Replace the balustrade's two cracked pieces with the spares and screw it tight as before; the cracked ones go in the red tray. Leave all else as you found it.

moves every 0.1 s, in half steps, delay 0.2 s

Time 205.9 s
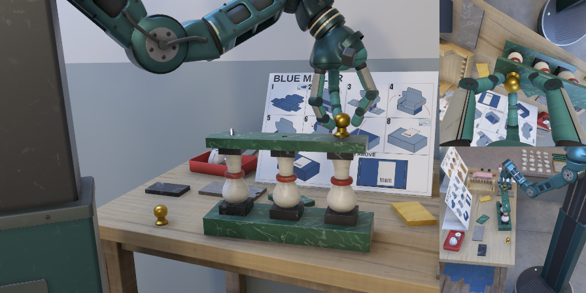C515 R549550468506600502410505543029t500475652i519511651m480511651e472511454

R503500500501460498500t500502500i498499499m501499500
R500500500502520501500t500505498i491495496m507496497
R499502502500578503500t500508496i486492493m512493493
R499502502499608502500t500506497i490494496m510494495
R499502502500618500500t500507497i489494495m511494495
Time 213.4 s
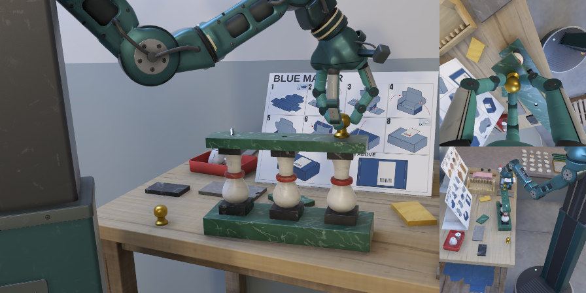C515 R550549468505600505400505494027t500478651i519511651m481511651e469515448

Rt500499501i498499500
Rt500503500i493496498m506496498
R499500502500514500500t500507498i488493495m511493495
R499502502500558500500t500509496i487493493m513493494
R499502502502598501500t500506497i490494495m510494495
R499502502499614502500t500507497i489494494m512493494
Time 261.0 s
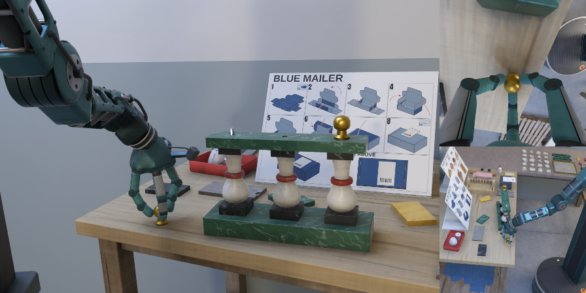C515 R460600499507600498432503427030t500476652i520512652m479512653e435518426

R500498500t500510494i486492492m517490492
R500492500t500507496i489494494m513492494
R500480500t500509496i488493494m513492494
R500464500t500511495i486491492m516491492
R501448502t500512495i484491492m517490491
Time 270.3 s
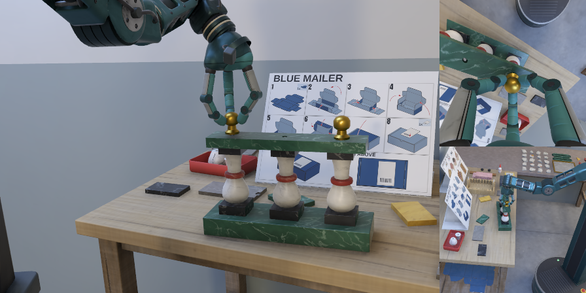C515 R501549487500600494417503555024t500479650i517510651m482510651e458497440

R502500499498516501500t500499500i501500500m499500500
R500500500498474501500
R500502500500440500500
R499502498500424500500
R499500498500408500500
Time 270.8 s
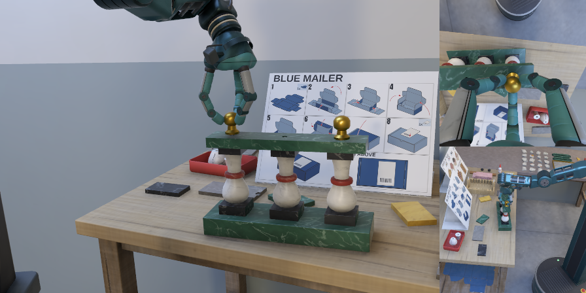C515 R501549487497600494440503580027t500478651i519511651m481511651e462487445

R499500498502392499500t500501500i498499500
R499500498502386499500i497498499
R499500498500384497500
R499500498502384499500
R500500497502390499500t500497501i501501501m498501501
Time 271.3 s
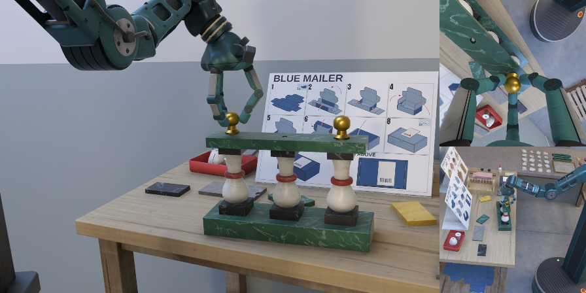C515 R501550487503600494400503497028t500477651i519511651m481511651e454508432

R502498499502428499500t500502500i496498499m504498499
R501500502500476500500t500507498i490494496m510494496
R500502500498538501500t500512495i485491492m515491492
R500502500498590501500t500506498i491495496m509495496
R501502502500614500500i491495495m510494495
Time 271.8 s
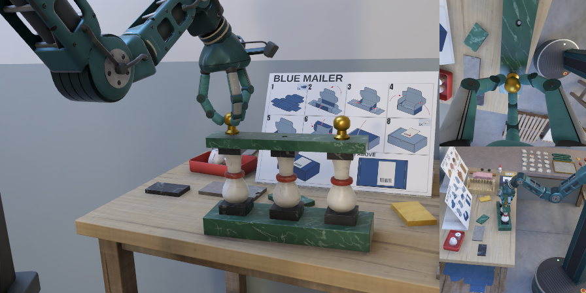C515 R501550486507600498429503429026t500478651i518511652m481511651e454516422

R501500502500616500500t500507497i489494495m511494495
R501502502500616500500t500508497i487493494m513493494
R503502500497618500500t500509496i487492493m513492493
R502500499497604500500
R502500499498588501500
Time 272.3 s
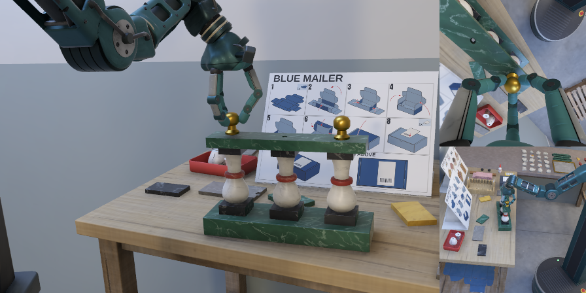C515 R501550487502600495402503519024t500479651i518510651m482510651e455505435

R502500499498578501500t500507497i489494495m511494495
R502500499498550501500t500503499i496498498m504498498
R502500499498514501500t500499500i501500500m499500500
R500500500500472503500
R500500500501440502500
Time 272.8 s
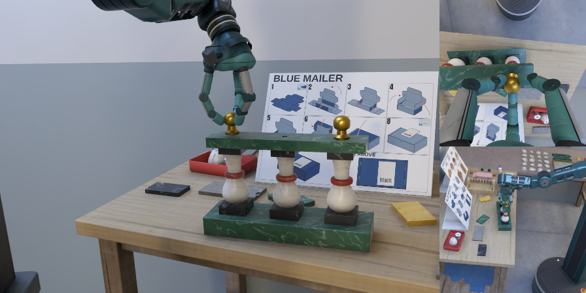C515 R501550487498600494442504581025t500479651i518510651m482510651e463485446

R499500498502424499500
R499500498500408497500
R499502498499392498500
R499500498500384500500
R499500498500384500500i498499499
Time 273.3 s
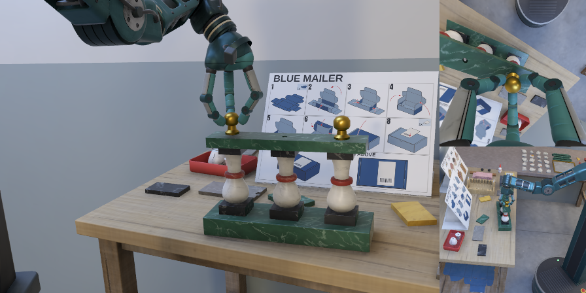C515 R501550487501600493408503539028t500477651i520511652m481511651e457501438

R499500498502384499500
R500500497502388499500i498499499
R502498499502428499500i498499499
hold
R500500500501496502500
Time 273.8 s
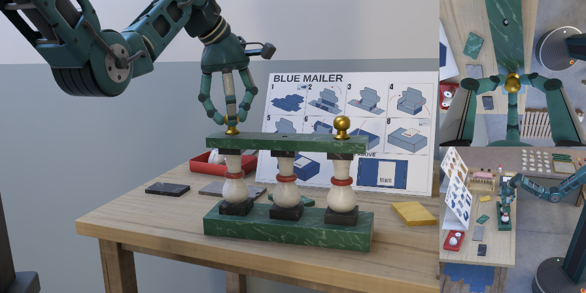C515 R501550487506600496416503446028t500477651i519511651m481511651e453516423

hold
Ri498499500
Rt500499501i502501501m498501501
Ri500500501m501500500
R500502500500504500500t500504498i494496497m507496497
R500502500498542501500t500510496i487493494m513492494
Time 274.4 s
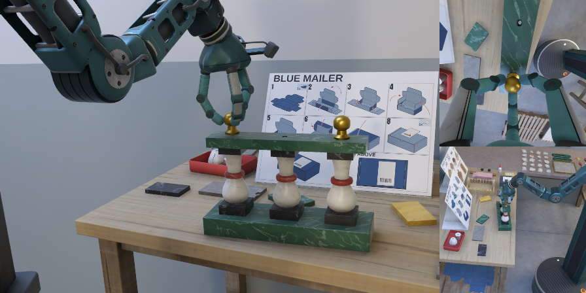C515 R501549486507600499430504429028t500477651i519511651m480511651e454517422

R500502500498590501500
R500500503497612500500t500507498i491495496m510494496
R501500502499616498500t500508497i490494495m512493495
R501500502500618500500t500509496i488493494m513492493
R501500502500616500500t500510496i487493494m514492493
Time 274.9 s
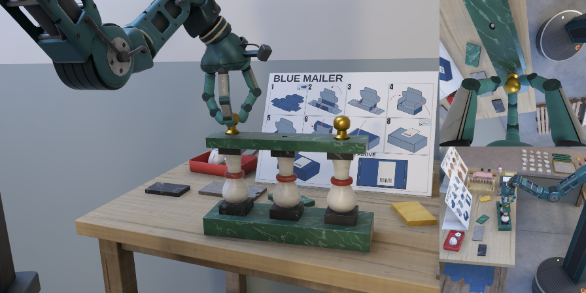C515 R501550486504600495403503476025t500479651i517510651m482511651e453512428

R501500502497602500500
R502500499497586500500
R502500499498576501500t500508497i489494495m512493495
R502500499501550502500t500503499i495497498m505497498
R502500499501516502500t500499500i501500500m499500500
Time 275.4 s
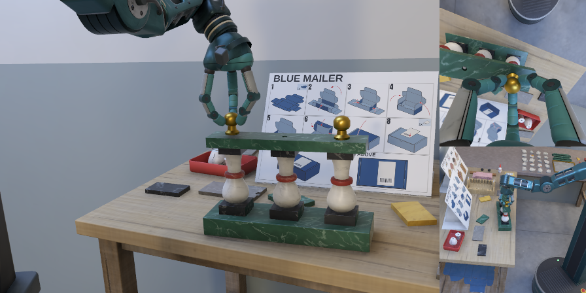C515 R501550487499600493426504567024t500479651i517510651m482510651e460492443

R500500500500476500500
R500500500500442500500
R500502500500426500500
R497502500500410500500
R497500500502394499500
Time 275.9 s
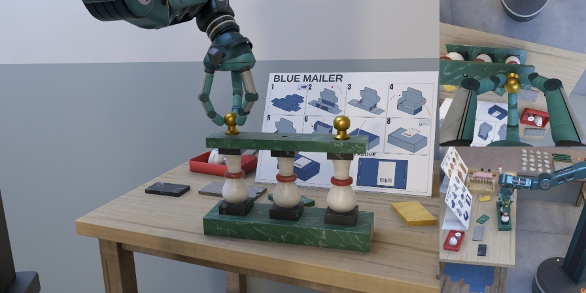C515 R501550487498600493427503568028t500478651i519511652m480511651e460492443

R499500498502384499500
R499500498500382500500i498499499
R499500498500384500500
R500500500502388499500t500499501i500500501m499501501
R502498499503422498500t500504499i495497498m505497498
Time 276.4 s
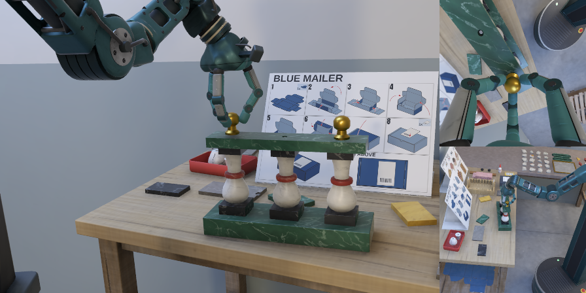C515 R501550487504600494403503477028t500477651i519511651m481511651e453511429

R502498499502470499500t500509497i488493495m511494495
R500502500498532501500t500510496i487492494m513492494
R501502502498586501500t500506497i491495496m509495496
R501502502500612500500
R501502502500618500500t500507497i490494495m510494495
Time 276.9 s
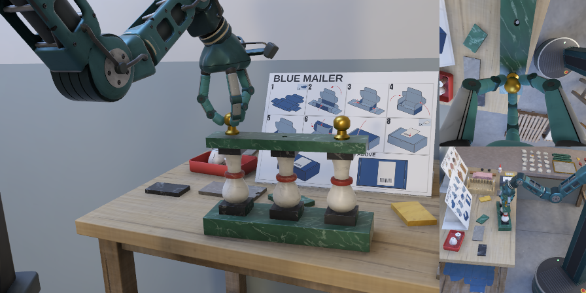C515 R501550486506600497423503437025t500479651i518510651m482511651e453516423

R501502502498618501500t500508497i489493495m512493495
R501502502498618501500t500509496i487493493m513492493
R502500499497604500500m513492494
R502500499497588500500
R502502499498578501500i488493494m511493494
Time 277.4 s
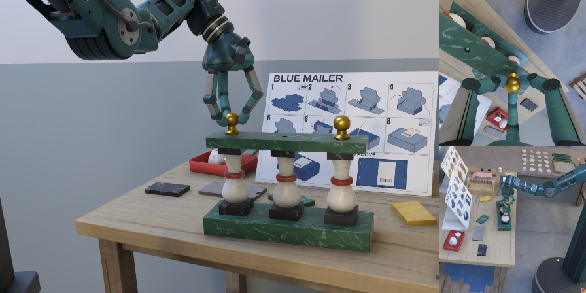C515 R501550487500600494408502538024t500479651i518510651m482510651e457501438

R500500497498554501500t500504499i495497498m505497498
Rt500499500i500500501m499500500
R500500500498482501500i501500500
R500502500500446500500
R499500498500426500500
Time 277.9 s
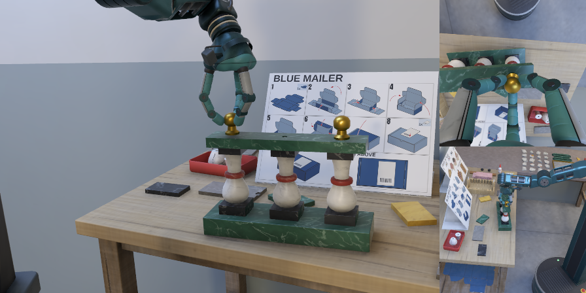C515 R501550487497600494442503582026t500479651i518511652m481511651e463485446

R499500498500412500500
R497500500502394499500
R499500498502386499500i498499499
R499500498502384499500
R499500498502382499500
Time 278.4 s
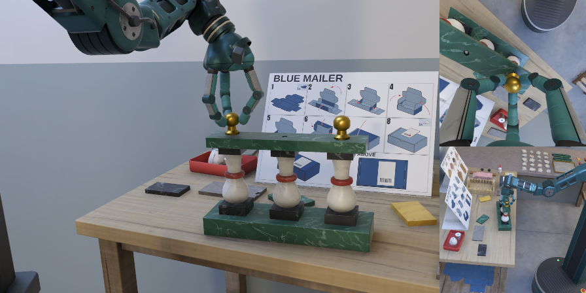C515 R501550487501600493403503523028t500477651i520511652m481511651e455504436

R499500498502384499500t500498501i501500500m498501501
R502500499500418497500t500503500i495497499m504498499
R503500500502466499500t500508497i489494495m510494495
R500500500501528502500t500511496i485491493m515491493
R500502500498582501500t500507497i489494495m511494495
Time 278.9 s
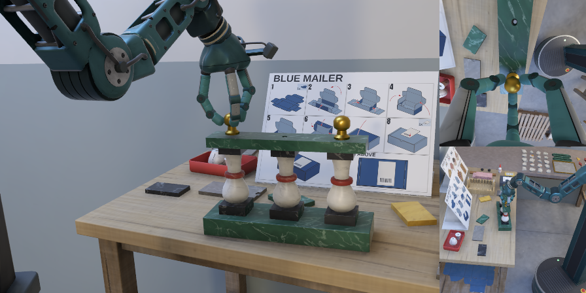C515 R501550486506600497425503434029t500476652i520511651m480511651e453516422

R501500502498610501500t500505498i492495496m509495496
R501500502500616500500t500506498i491495496m510494496
R501502502499618498500t500507497i489494495m511493495
R501502502497618500500t500509496i487493493m513493493
R500500500498606501500
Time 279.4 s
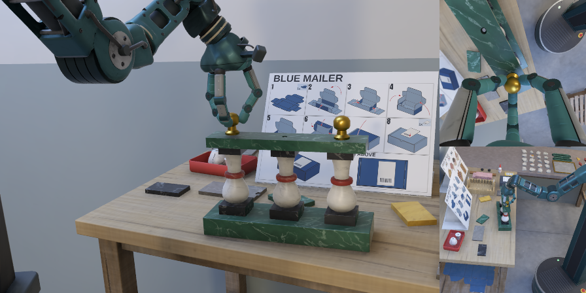C515 R501550487503600495400503492025t500479651i518510651m482511651e454510431

R502500499498592501500
R502500499498582501500t500508496i488493494m512493494
R502500499498554501500t500503499i494497498m505497498
R502500499498522501500t500499500i500500501m500500501
R500500500500482500500i501500500m499500500
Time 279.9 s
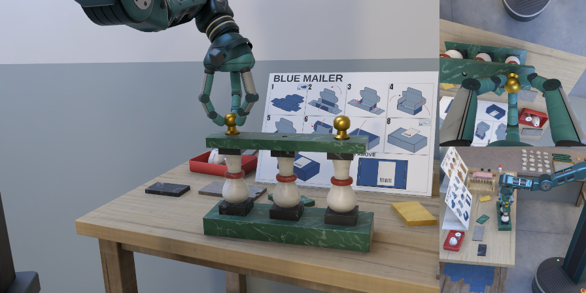C515 R501550487498600494435503576024t500479651i518510651m482510651e461489444

R500500500500446500500
R499502498500426500500
R499500498500412500500
R497500500500396500500i498499499
R497500500500386497500
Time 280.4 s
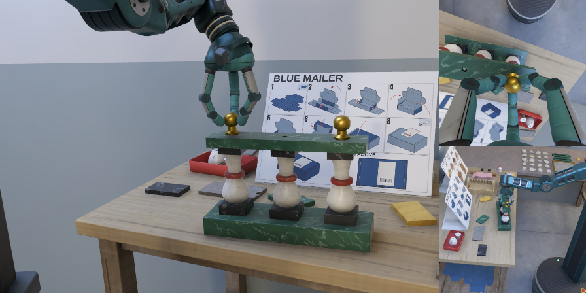C515 R501550487499600493419503558028t500478651i520511652m481511651e459495441

R499500498502384499500i498499499
R500500497502384499500
R500500497502384499500t500497502i501501501m497502502
R502500499502418499500t500501500i497498499m503499499
R500500500502466499500t500507497i491495496m509495496
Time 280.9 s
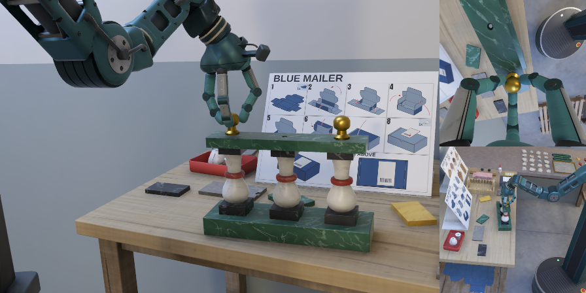C515 R501550487505600496409503459028t500477651i519511651m481511651e453514426

R500502500500526500500t500513494i485491492m516491492
R500502500498582501500t500510496i487492494m514492494
R501500502498610501500t500505498i492495496m509495496
R501500502498616501500t500506498i491495496m510494496
R500500500498618501500t500508498i488493495m512493495
